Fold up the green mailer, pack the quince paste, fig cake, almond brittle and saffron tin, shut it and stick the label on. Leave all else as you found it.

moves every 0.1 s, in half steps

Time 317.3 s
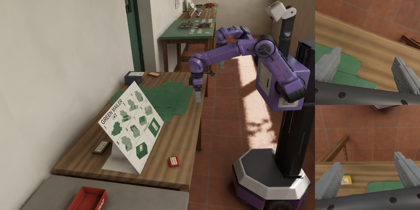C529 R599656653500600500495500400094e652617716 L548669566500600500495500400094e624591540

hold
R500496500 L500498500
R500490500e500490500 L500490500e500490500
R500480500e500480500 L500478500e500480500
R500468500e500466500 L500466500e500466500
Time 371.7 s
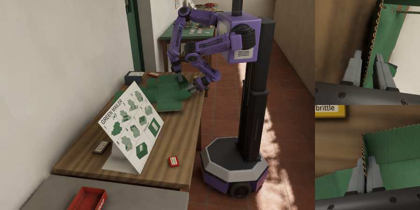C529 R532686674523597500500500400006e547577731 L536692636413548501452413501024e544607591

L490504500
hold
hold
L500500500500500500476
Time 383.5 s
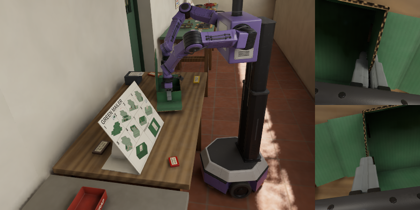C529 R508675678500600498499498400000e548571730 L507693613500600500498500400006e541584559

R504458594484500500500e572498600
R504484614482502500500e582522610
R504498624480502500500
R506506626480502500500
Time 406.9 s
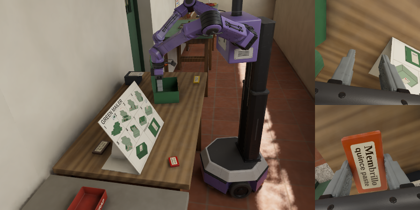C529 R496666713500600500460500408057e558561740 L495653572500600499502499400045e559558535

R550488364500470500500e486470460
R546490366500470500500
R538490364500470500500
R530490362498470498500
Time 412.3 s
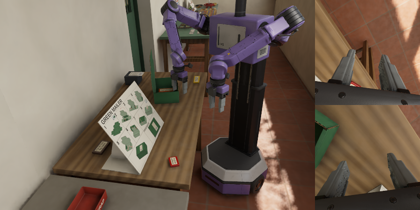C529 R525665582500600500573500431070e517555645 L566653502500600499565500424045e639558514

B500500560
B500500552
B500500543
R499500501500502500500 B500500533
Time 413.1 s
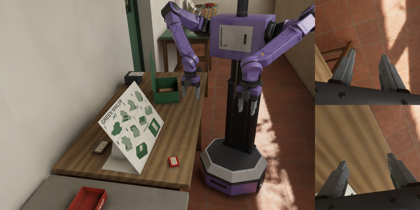C529 R538665562500600500585500447070e517555622 L594653492500600499579500439045e663558518

R497500500 B526500506
B538500510
B548501514
L497506492 B557501517
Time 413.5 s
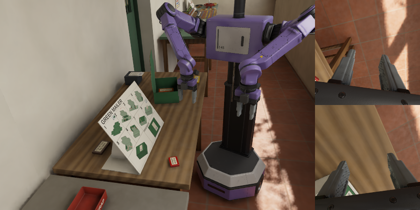C529 R531665548500600500586500449070e509555607 L589652479500600499581499441045e657558508

B563501518
B566501517
B566501519
B563501518
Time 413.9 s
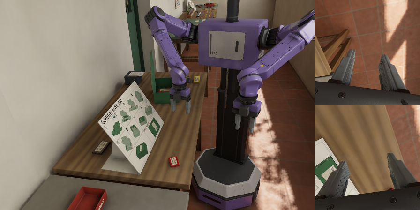C529 R519665521500600500589500454070e494555579 L581653455500600499584499445045e648558488

B557501517
B549501514
B539501511
B528500507
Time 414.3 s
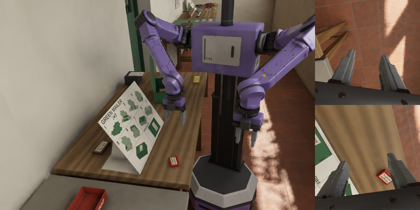C529 R512665499500600500591500458070e484555556 L576653436500600500586500449045e642558472

L501496506500500500500 B515500503
L501496506
hold
hold
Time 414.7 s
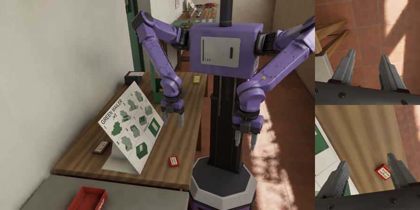C529 R510665496500600500591500458070e482555552 L575653433500600500586500449045e640558469

hold
hold
hold
hold
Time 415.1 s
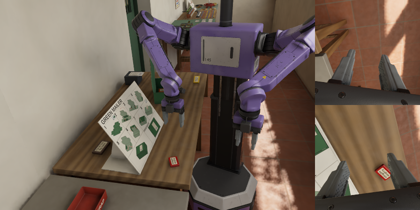C529 R510665495500600500591500458070e482555552 L575653433500600500586500449045e640558469

hold
R470464509497498502508
R438430514494496501500
R413402518492496502500e459460598
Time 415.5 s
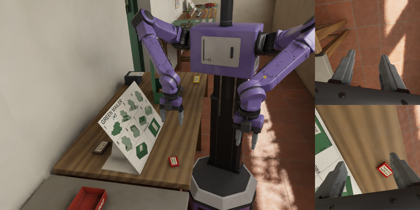C529 R507661496499600498591500459078e481553556 L576653433500600500586500449045e640558469

R404392523490494504500e459466609
R402390525490494504500e462474610
R401390523491494505500e468480609
R399392522491494505500
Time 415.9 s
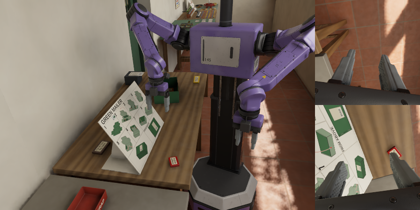C529 R491643499498600492593499462078e474548574 L575653433500600500586500449045e640558469

R393398521491494505500
R383410520493494504500
R372426517493496504500e476518571
R363446514491496505500e473530556
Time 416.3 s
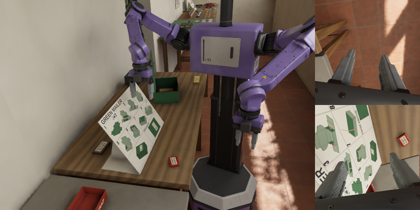C529 R473628502496599487594499465078e470548589 L576653433500600500586500449045e640558469

R355464512491496505500
R350476507491494505500
R349484506491494505500
R349488503491494505500
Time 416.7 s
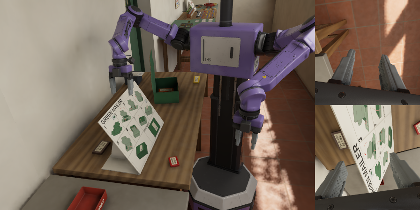C529 R450623503495598482595499468078e466553594 L576653433500600500586500449045e640558469

R349494503491496505500e480540494
R354514503491496505500
R363538502
R391576501
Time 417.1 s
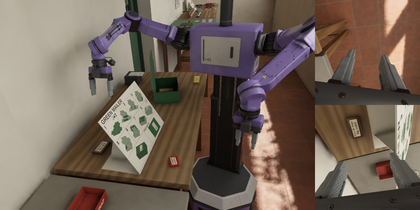C529 R427624503494597478596499470078e462560592 L576653433500600500586500449045e640558469

R421608501
R456632501
R481644500e484558474
R493650500498500501500
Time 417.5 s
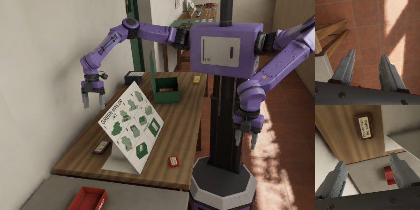C529 R417643503493597478596500471078e460568586 L575653433500600500586500449045e640558469

R500652500
R500652500
R502652499
R502652499
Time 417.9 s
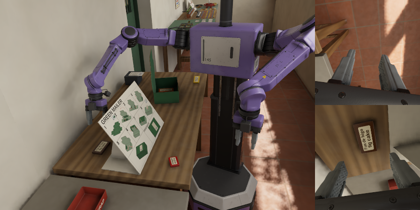C529 R416667503494597477596499471078e459578580 L575653433500600500586500449045e640558469

R503644501
R503606501
R503560501
hold
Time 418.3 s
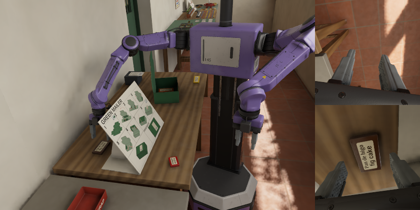C529 R416686503494597477596499471078e460587575 L575653433500600500586500449045e640558469

hold
hold
hold
R494518487
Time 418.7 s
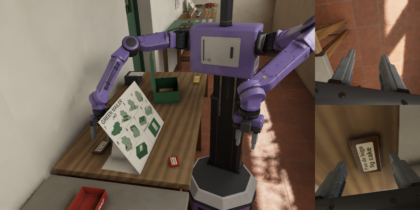C529 R416686503493597477596500471078e460588574 L576653433500600500586500449045e640558469

R491536477
R491550477
R496552486
R499542494
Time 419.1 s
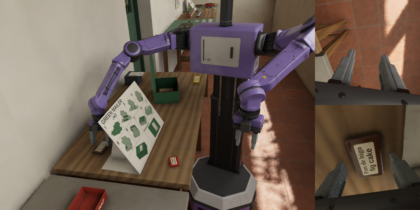C529 R415693500493597477596500471078e462595569 L576653433500600500586500449045e640558469

R501528497
R500514500
hold
hold
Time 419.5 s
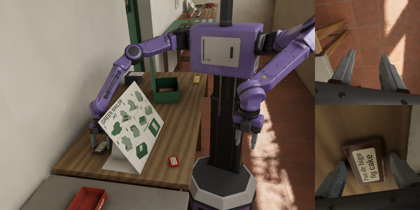C529 R415696499493597477596500471078e463597568 L576653433500600500586500449045e640558469

R500500500500500500472
hold
hold
R500500500500500500492
R500498500
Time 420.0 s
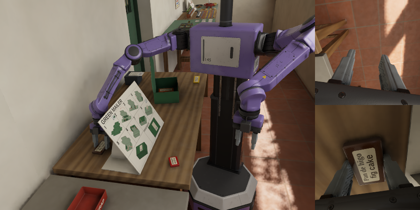C529 R415696499493597477596500471055e463598568 L576653433500600500586500449045e640558469

R500488500500500500491e497494511
R500472500
R500436500
R500410500
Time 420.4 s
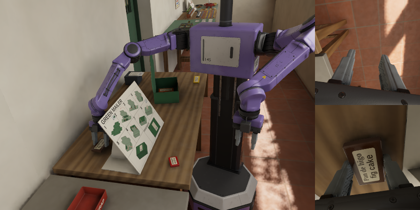C529 R415691499493597477596500471055e462595570 L575653433500600500586500449045e640558469

R501420502
R501450502
hold
hold
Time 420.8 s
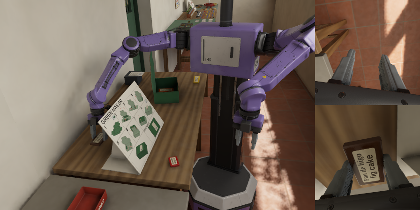C529 R415683499493597477596500471055e460588573 L576653433500600500586500449045e640558469

hold
hold
R501458502
R501418502
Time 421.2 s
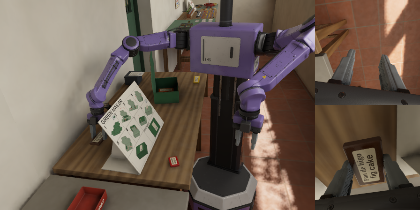C529 R415680499493597477596500471055e460587573 L575653433500600500586500449045e640558469

R500384500
R503374501e497440537
R501372502
R502372499
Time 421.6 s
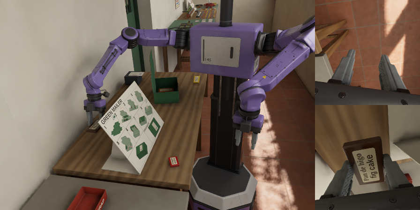C529 R415660500493597476596500471055e459577579 L576653433500600500586500449045e640558469

R500372500
R502372499
R500370500
R503370501e509458515
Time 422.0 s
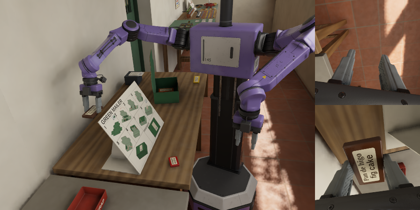C529 R415640499493597476596500471055e460569583 L576653433500600500586500449045e640558469

R501370502e512460512
R500378500e513464506
R500410500e510474501
hold
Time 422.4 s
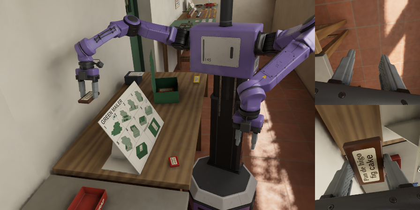C529 R415622500493597477596500471055e462563584 L576653433500600500586500449045e640558469

R502480499
hold
hold
hold
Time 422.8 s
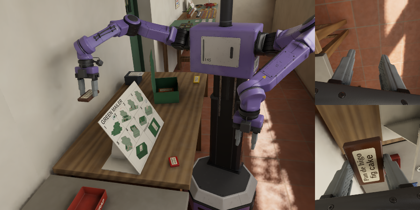C529 R415621499493597477596500471055e463562584 L575653433500600500586500449045e640558469

B497500497
B488500487
B476501472
R502496511498500501500 B463501457
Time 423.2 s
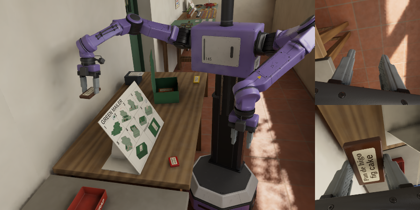C529 R414622513492597478594500466055e465562592 L571654439500600501583500445045e639558471

R502494518 L501492512 B452502446
R502494516 L501492512 B444503437
B438504429
R503496503 B435504427
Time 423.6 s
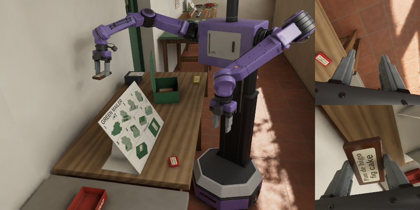C529 R419621569488597479586500449055e482562634 L559653466500600500572499430045e631558483

L501500499 B434504428
L501500499 B437504430
B442504436
B450503445
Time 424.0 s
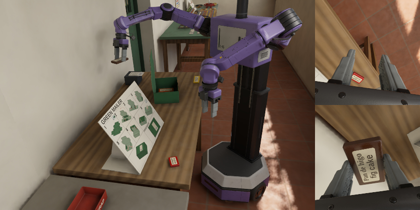C529 R436621626483597481574500432055e511562677 L552652496500600499556499417045e625558498

R497502493 B460502458
R497502489 L498504492 B473501471
L499506490 B486501485
R493502487 L499506490 B496501492
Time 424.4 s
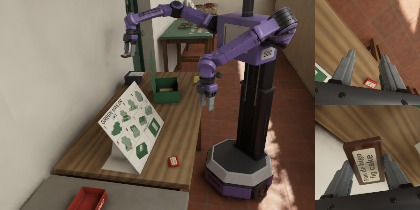C529 R446620645482597483569500427055e528562694 L551652507500600499550499413045e625558506

R494504490 B500501486
R497502496 B500501471
R501500507 L500498504 B498501455
L502494510 B497501443
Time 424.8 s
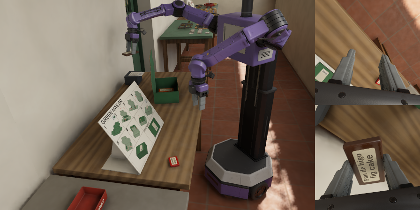C529 R448621662481597485561500421055e533562702 L540653515500600500541500409045e616558507

R503498512 B497501434
L499498504 B498501428
B498501425
B497501425
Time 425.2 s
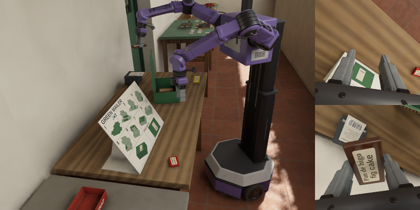C529 R460621702478597489543500410055e552562722 L520653539500600500521500402045e593558515

R502498500 B497501428
B498501434
B498501444
R500498496 B499501455
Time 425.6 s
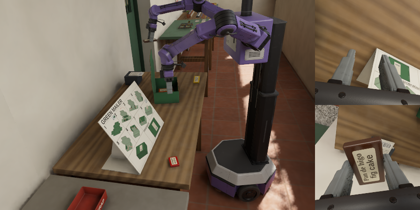C529 R479621735476597493526500403055e574562738 L507653564500600499503499400045e573558526

R498498492 L500502494 B499501469
R496498492 B500501484
R496498492 L502500494
R498498494
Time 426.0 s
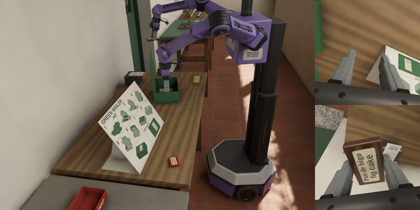C529 R483621741476597494522500402055e580562741 L505653569500600499499499400045e567558530

hold
hold
hold
R504500494 B500500500
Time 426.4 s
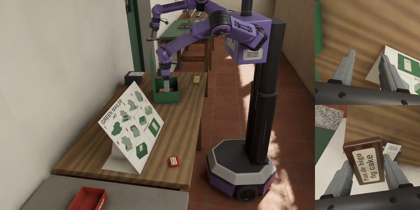C529 R483621740476597495522500402055e580562741 L505653568500600500499500400045e568558530

R513506456
R525512413500502500500
R534518381500504500500
R540520365500508500500e516468493
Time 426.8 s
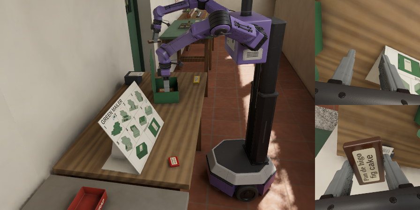C529 R487623727476597495520500402055e582559741 L505653568500600500499500400045e568558530

R542526363500508500500e506472488
R542530363500508498500e497472480
R540536365498508498500
R538540365498508498500
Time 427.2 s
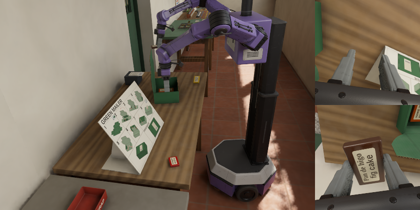C529 R493628705476597497515500401055e582554738 L505653568500600500499500400045e568558530

R538544367498510500500
R536546367500510500500e468474445
R534550367500510500500
R530554369500508500500
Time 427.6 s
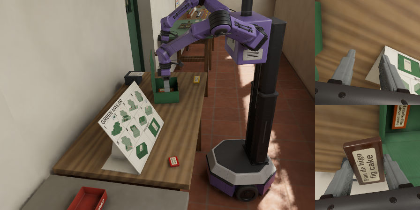C529 R499636684476597498510501400055e577550729 L505653568500600500499500400045e568558530

R524556369498508500500
R520558367498508500500e445494408
R512560368498508500500e443506400
R504560366498508500500e443516394
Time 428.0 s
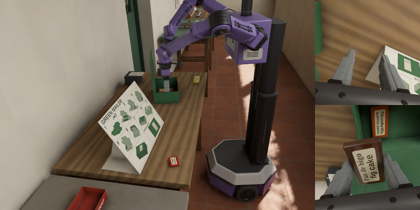C529 R502645663476597499505501400055e569548714 L505653568500600500499500400045e568558530

R498562368498510500500e444526388
R494562368498510500500e450534386
R492568372500508502500e454546385
R492574376500506502500
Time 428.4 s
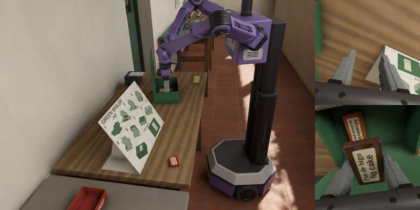C529 R502656642477597501500500400055e561553696 L505653568500600500499500400045e568558530

R493590392
R495606412
R496624444e472590433
R497632470e474596451
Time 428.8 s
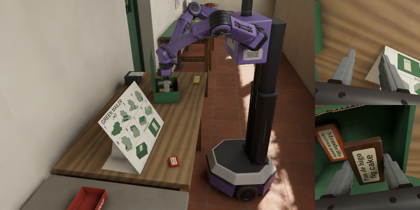C529 R502674629477597501498501400055e556565680 L505653568500600500499500400045e568558530

R498628488
R498616498
R500590500
R500566502
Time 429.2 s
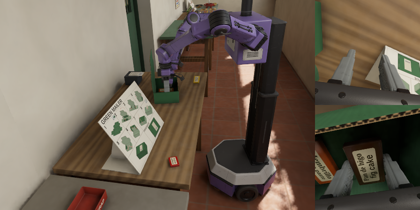C529 R502692628476597501498500400055e553579675 L505653568500600500499500400045e568558530

R500540502
R498522502500500500513
hold
hold
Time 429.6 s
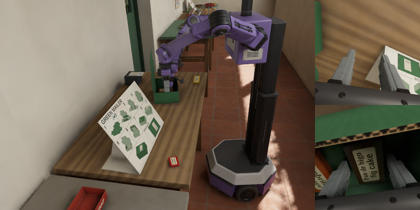C529 R501695628476597501498500400068e553583673 L505653568500600500499500400045e568558530

hold
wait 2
R500454500 L503514456500498506537
R500408502500498500500e505432526 L503528412500496512500
R502372504500492500500e509408540 L506540374499494516500
